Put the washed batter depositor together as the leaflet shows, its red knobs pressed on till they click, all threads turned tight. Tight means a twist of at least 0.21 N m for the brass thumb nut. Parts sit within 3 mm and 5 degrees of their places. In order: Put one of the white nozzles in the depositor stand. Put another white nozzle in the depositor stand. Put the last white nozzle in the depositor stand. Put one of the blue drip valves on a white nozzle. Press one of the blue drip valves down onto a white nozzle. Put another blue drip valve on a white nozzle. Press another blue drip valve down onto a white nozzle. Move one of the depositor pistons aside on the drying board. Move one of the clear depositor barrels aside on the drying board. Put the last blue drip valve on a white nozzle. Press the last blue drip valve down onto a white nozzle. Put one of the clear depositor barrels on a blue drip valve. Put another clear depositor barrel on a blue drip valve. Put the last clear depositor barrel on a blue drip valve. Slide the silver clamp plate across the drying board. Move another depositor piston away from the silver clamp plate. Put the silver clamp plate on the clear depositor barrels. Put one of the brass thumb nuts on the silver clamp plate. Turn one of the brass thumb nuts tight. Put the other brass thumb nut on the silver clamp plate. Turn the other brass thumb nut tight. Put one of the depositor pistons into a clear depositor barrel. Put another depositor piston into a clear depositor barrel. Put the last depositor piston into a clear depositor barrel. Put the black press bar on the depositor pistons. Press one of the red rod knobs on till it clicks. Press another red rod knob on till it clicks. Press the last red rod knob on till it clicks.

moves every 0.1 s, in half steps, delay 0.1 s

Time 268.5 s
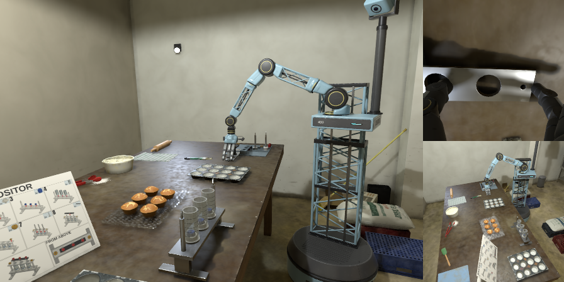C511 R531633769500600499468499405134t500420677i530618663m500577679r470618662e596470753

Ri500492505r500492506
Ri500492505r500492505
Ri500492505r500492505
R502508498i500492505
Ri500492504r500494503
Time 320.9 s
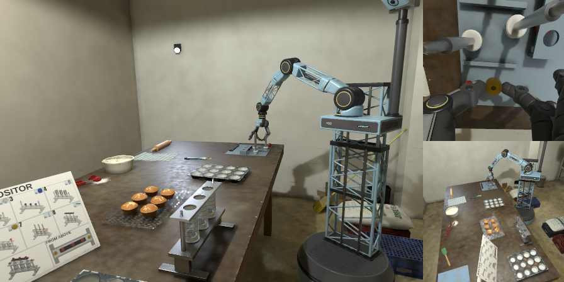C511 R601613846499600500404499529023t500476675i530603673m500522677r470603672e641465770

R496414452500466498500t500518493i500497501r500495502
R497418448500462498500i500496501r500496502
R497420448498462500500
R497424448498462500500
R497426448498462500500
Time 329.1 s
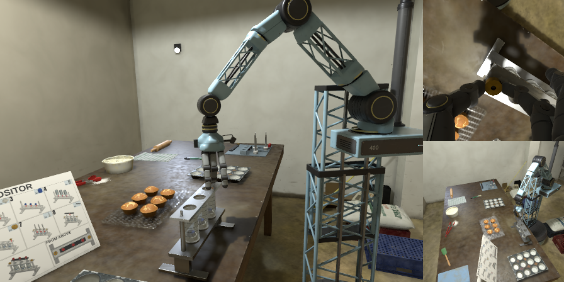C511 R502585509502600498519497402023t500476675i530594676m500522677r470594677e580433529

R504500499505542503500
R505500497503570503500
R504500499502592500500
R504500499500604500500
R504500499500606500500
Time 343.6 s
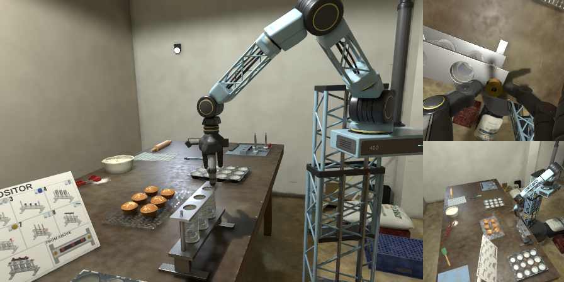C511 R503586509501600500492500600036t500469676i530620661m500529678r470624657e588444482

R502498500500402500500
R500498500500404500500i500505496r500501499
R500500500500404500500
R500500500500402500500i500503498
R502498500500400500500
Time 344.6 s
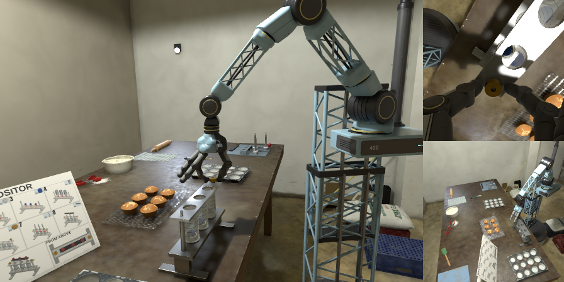C511 R503586509500600500407500463036t500469676i530624658m500529678r470624657e584434507

R502500500500398500500
R502500500500398498500
R500500500500398498500
R500500500500398500500
R500500502500398500500
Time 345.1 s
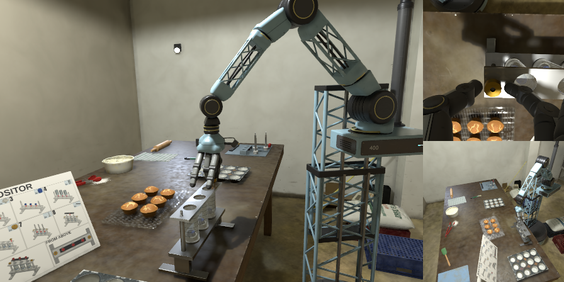C511 R503586509500600501477501403036t500469676i530624658m500529678r470624657e582433520

R500498502500398500500
R500500500500400500500
R500500500500400500500
R502500500500398500500
R502500500500404500500
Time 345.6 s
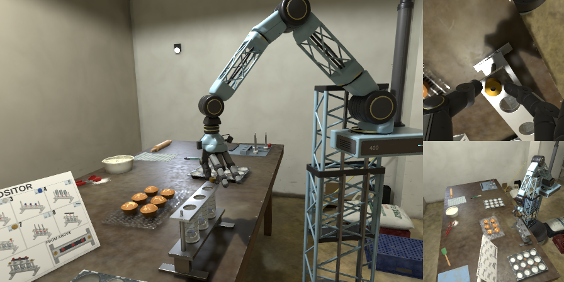C511 R503585509500600500565500424036t500469676i530624658m500529678r470624657e580433532

R500500500500420498500
R500500500500444500500
R500500500500472500500
hold
hold
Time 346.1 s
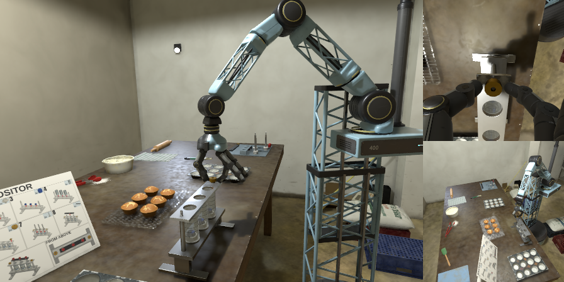C511 R503585509500600500595500469036t500469676i530624658m500529678r470624657e578434541

hold
Rt500502500m500498500
Rt500504500m500495500
Rt500504500
R500500500500502500500t500504500m500496500
Rt500504500m500495500
R500500500500504500500t500504500
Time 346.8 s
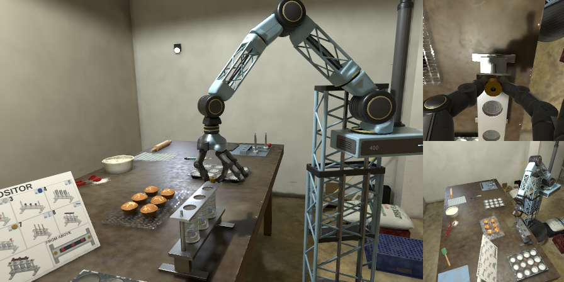C511 R503585509500600500595500468028t500473676i530624658m500524678r470624657e578434541

R500500500500510500500t500503499i500501499m500494498r500499501
R500500500500524500500t500510496i500498502m500483493r500495504
R502500500500552500500t500518493i500494505m500472487r500493506
R500498500500580500500t500519492i500491507m500470486r500492506
R500498500500596500500t500520493i500491507m500470487r500492506
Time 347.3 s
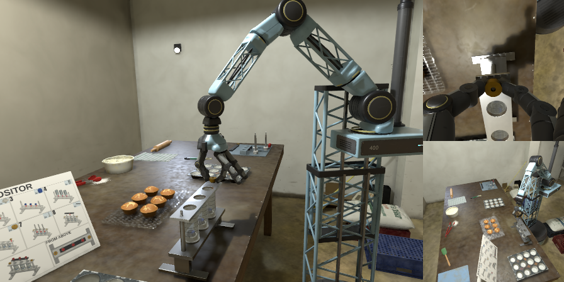C511 R503586509500600500586500449023t500475675i530621661m500522677r470620660e578434538

R500498500500600500500i500494504r500492506
R502498500500602500500i500497502r500492505
R502498500500602500500r500492505
R502498500500602500500r500492505
R502498500500602500500r500492505
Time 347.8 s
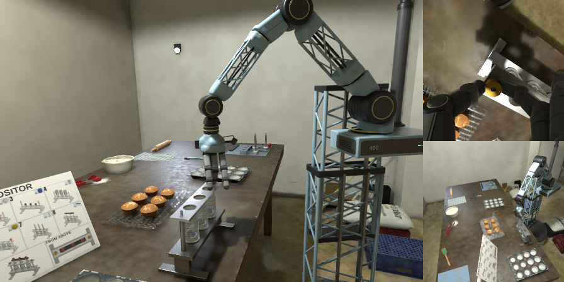C511 R503586509501600500511500401023t500476675i530606672m500522677r470608669e581433526

R502498498500602500500i500502498r500492504
R502498498500602500500r500491504
R502498498500602500500
R502498498500602500500
R500498498500602500500
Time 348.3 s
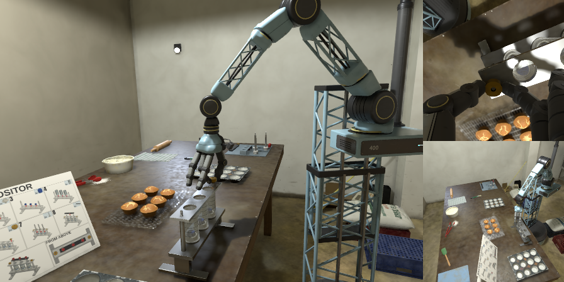C511 R503586509501600499419500441023t500476675i530602674m500522678r470595675e583433511

R500498500500600500500
R502498498500600500500
R502498498500602500500
R500498498500602500500
R500498498500600498500
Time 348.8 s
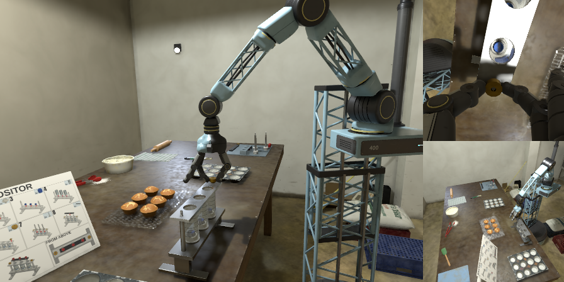C511 R503586509500600499402500522023t500476675i530602674m500522678r470595676e585436501

R500498498500600498500
R500500498500598500500
R500498498500598500500
R500498498500598500500
R500500500500596500500
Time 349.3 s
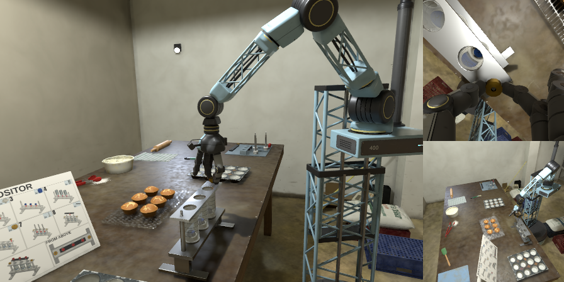C511 R503586509500600500459501591023t500476675i530602674m500522678r470595676e587441488

R502500500500596500500
R500500500500596500500
R500500500500596500500
R502498498500594500500
R502500500500594500500
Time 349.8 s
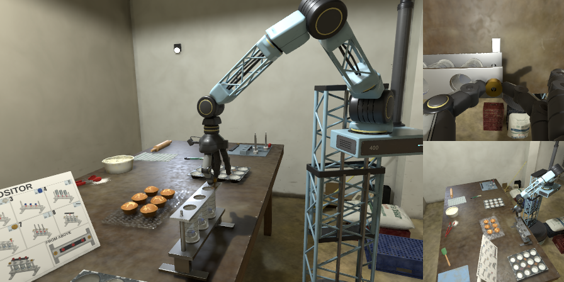C511 R502586509500600500546500589023t500476675i530602674m500522678r470595676e590447476

R500500500500594500500
R502500500500592500500
R502500500500590500500
R502500500498584500500
R502500500498572500500e502532470
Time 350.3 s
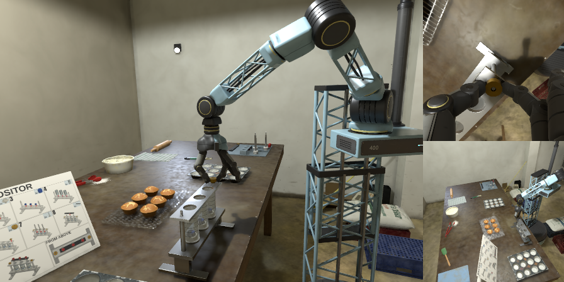C511 R502586509500600500599500515023t500476675i530602674m500522678r470595676e591457464

R502500500500552500500
R502500498500526498500
hold
R502500500500500500500
hold
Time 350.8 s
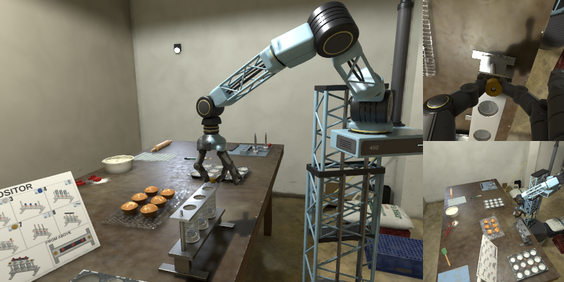C511 R502586509501600500598499483023t500476675i530602674m500522678r470595676e591461460

hold
Rt500511496i500504498m500483494
Rt500501500i500501500m500498500
R502500498500498500500t500499500m500501500
R500500500500496500500
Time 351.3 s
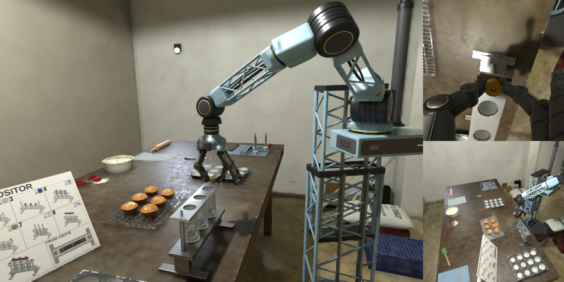C511 R503586509500600500599500483025t500474676i530603674m500523678r470595676e592461460

R500500500500490500500t500500499m500501500
R500500500500480500500
R500500500500452500500t500496500i500506497m500504500r500505498
R500498500500424500500t500496500m500505500
R502498502500412500500t500496500m500504500
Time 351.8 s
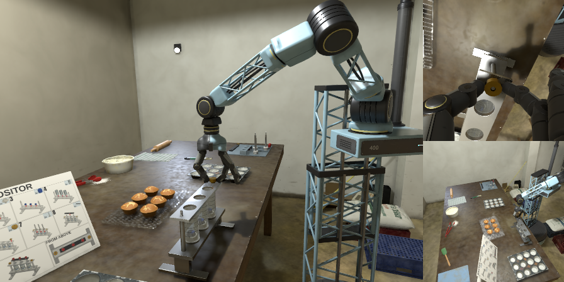C511 R502586509500600500600500502029t500472676i530602674m500525678r470596675e591459462

R500498500500410502500t500498500i500511492r500514492
R500500500500410502500i500514490r500516490
R500498500500410500500i500514490r500516489
R500498500502408500500i500510492r500512491
R500500500500406500500i500506495r500510493
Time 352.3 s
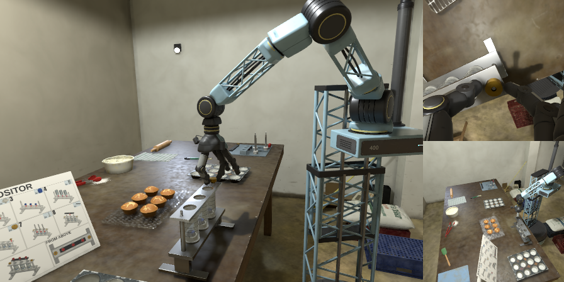C511 R503586509500600500566500575036t500469676i530618663m500528678r470614665e590450473

R502498500500406500500i500504496r500507495
R502498502500406500500
R500498500500406500500
R500500500500404500500r500501499
R500500500500404500500
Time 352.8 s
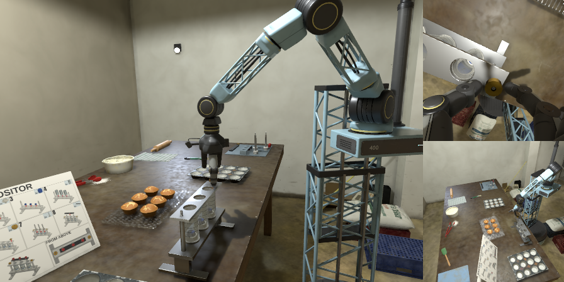C511 R503586509500600500483500599036t500469676i530624657m500528678r470623658e588442484

R500498500500404500500
R502498500500402500500
R502500500500400500500r500502498
R500500500500400500500
R500500500500400500500
